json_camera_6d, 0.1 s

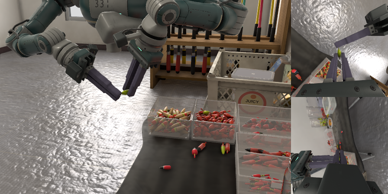R -76 -7 752, 76 62 -19, -36 64 68, 2. L -42 -20 769, -34 73 59, -57 -66 49, 11. Camera 665, -1 -94 -35
{"right": {"position": [-0.076, -0.007, 0.752], "rotation": [-0.543, 0.452, -0.708, -0.357, 0.639, 0.682], "gripper": 0.002}, "left": {"position": [-0.042, -0.020, 0.769], "rotation": [-0.746, 0.171, -0.643, -0.571, -0.662, 0.486], "gripper": 0.011}}

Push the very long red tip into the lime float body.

{"right": {"position": [-0.074, -0.007, 0.752], "rotation": [-0.541, 0.456, -0.707, -0.355, 0.639, 0.683], "gripper": 0.000}, "left": {"position": [-0.043, -0.020, 0.769], "rotation": [-0.729, 0.189, -0.658, -0.592, -0.656, 0.468], "gripper": 0.000}}
